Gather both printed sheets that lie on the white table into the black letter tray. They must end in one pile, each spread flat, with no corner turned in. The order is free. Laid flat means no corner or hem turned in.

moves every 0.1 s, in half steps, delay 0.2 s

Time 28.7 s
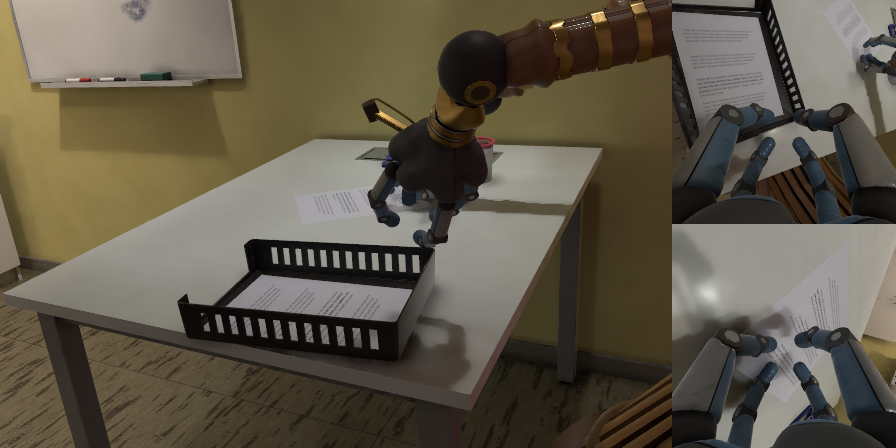C521 R533623608438576521472454584043t500472676i534500679m500534679r470502677e655513551 L528589474480580557488440579045t500533679i533500679m500467679r468500679e643505423

R583524461498466498500t500473508r483490505 L592504508504516514500
R583524459498464498500t500472508r482490505 L600504509506518515500
R579524458498462498500t500471508r481490505 L602504509507520517500e567454460
R573526459498462498500t500471508r481490506 L600504509507520517500e560454459
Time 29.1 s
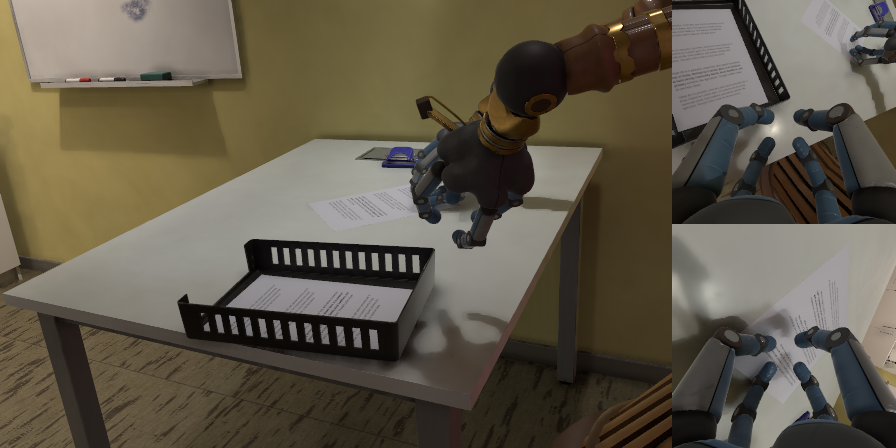C521 R547622602436576507454453575044t500471677i534500679m500534679r469501677e664513544 L546590476480576562503437578045t500533679i533500679m500467679r468500679e657498417

R567526460498462498500t500471508r481490505 L597508510506518515500e553456464
R560526458498460498500t500471508r481490505 L586522507507518517500
R554528457497460496500t500471508r482489505 L576536507507518517500
R548528458495462497500 L564554507507516517500
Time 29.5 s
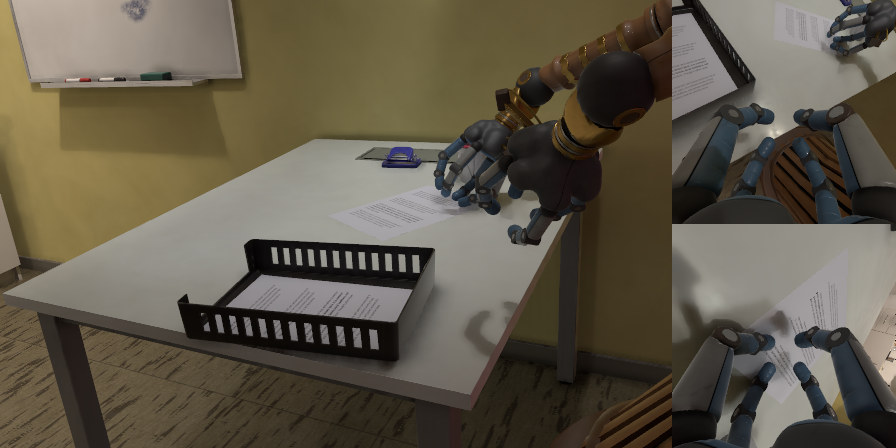C521 R560622595436576490435453560046t500469677i534500679m500534679r466501678e669513541 L567592477480570568522435573045t500533679i533500679m500467679r468500679e668488409

R544528457495462497500 L549572505505516517500
R538528454495462497500t500470508r483487505 L537586503505518517500
R533528452495462497500r483486505 L531594503505518519500
R527528451495460497500 L529594504505516519500
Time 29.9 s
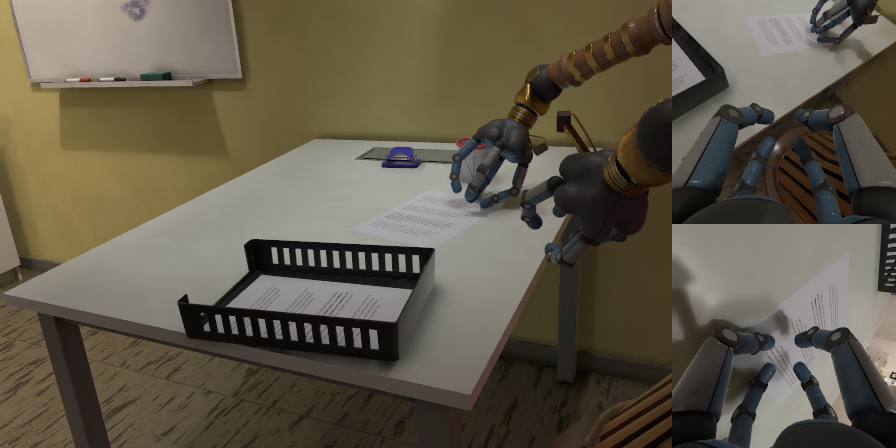C521 R568622588441577474421453539046t500469677i534500679m500534679r465503679e669513543 L580605478480564574540437566045t500533679i533500679m500467679r468500679e666490408

R523528450493460497500r484485504 L527590502503514518500
R517528449493462497500 L518568501502512512500
R510528448494462499500r485484504 L512544502499508508500
R505530443494460499500 L506522501
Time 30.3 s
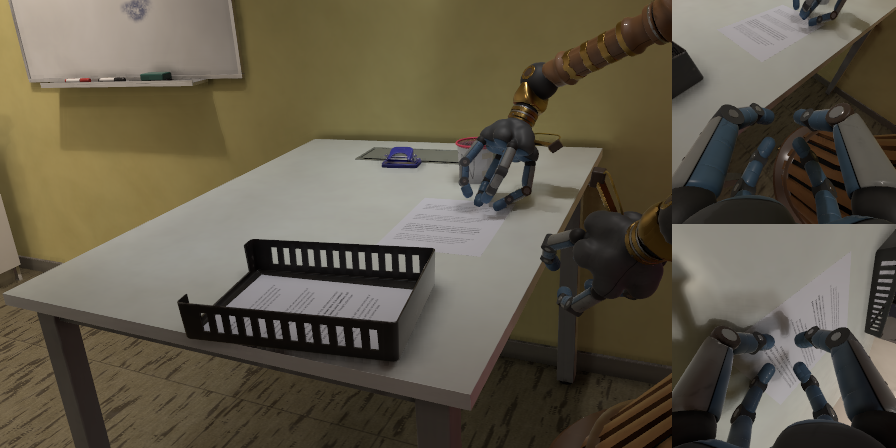C521 R572622581451577460413454516047t500468677i534500679m500534679r464502679e666513545 L586625479479558579556441558045t500533679i533500679m500467679r468500679e656498416

R501530441493460497500
R497530438493462497500
R492532436494462499500t500473508
R486532435492462499500t500482506i499500500m500499500r489494504
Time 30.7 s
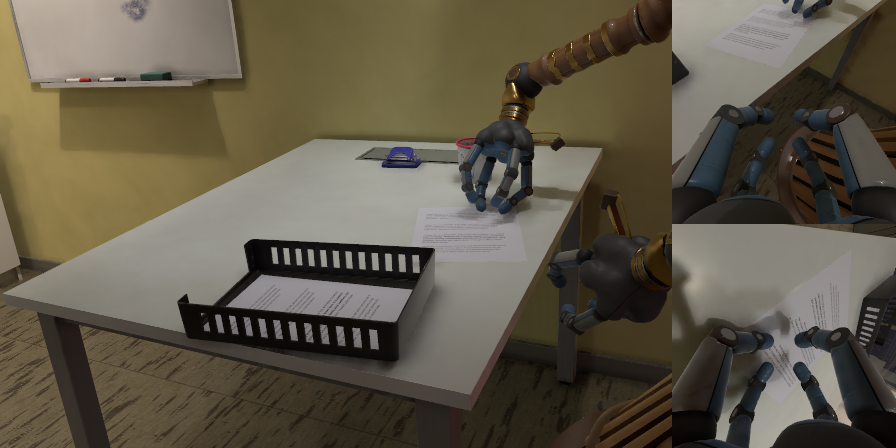C521 R572622573465578448411455491049t500466677i534500679m500534679r465498678e661513550 L588628479480557579559442557045t500533679i533500679m500467679r468500679e654499417

R482532434492462499500t500499502i493500498m500493498r502502500
R475532431492460501500t500506499i487500495m500487495r509504497
R470526434494462501500t500506499i486500494m500486494r510503496
R464516439494462501500t500498502i493500497m500493497r502500500
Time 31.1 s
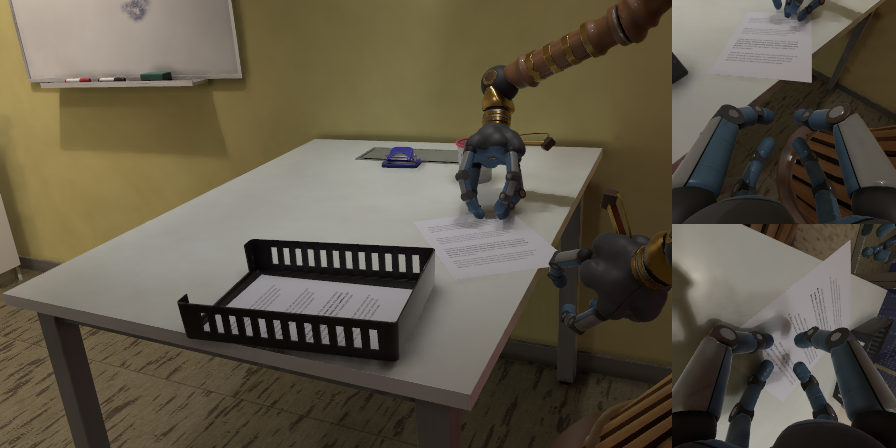C521 R568624561484578440418456464034t500475674i528500677m500528677r475500674e651513555 L588629479480558579559442557045t500533679i533500679m500467679r468500679e655499417

R465510441496462501500t500493505i500500501m500500501r496499503 L500500498
R465506445496466503500t500491506i504500503m500504503r492499505
R470506450496470503500t500490506i505500503m500505503r491499505
R478508461498478500500t500490506i504500502m500504502 L500500500
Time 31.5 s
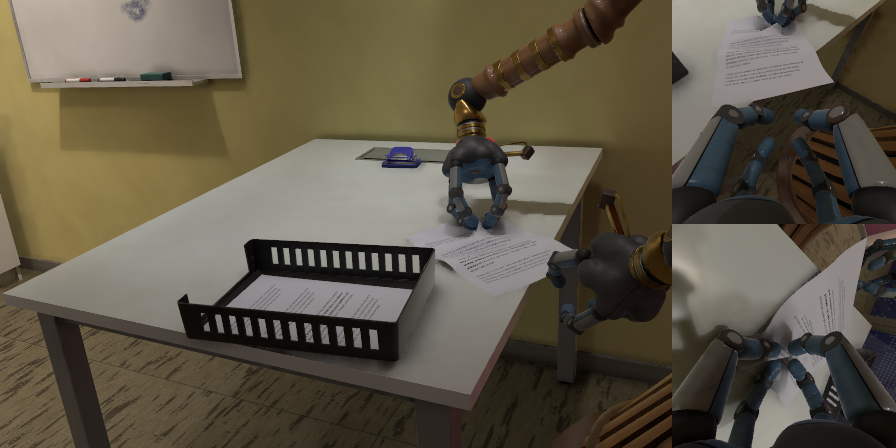C521 R561625549501577437430455444023t500480672i523500675m500523675r481501672e637510560 L587629479480558579559442557045t500533679i533500679m500467679r468500679e655499417

R486506474498486500500r491499505
R496492484t500490506i502500501m500502501
R500474490i502500501m500502501
R503456493
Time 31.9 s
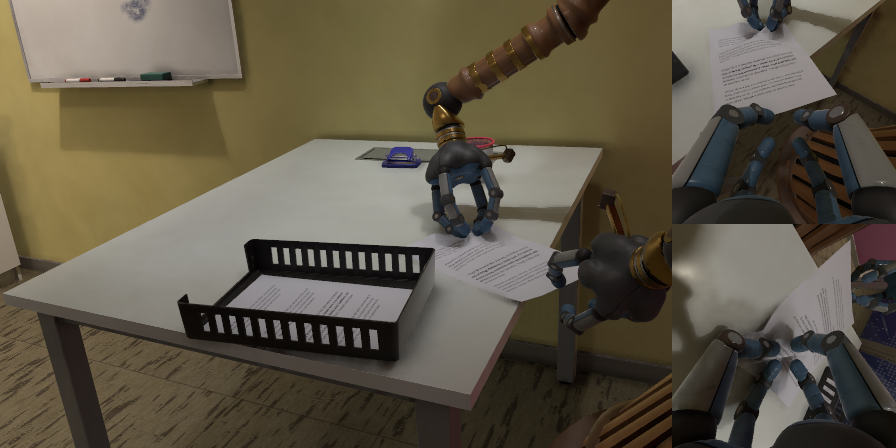C521 R557624544509577437437456437029t500478674i526500677m500526677r478502674e630508561 L587629479480558579559442557045t500533679i533500679m500467679r468500679e655499417

R504446497t500496502i505500502m500505502r495499502
R504462499t500495501i507500501m500507501r493500501
Rr494500501
hold
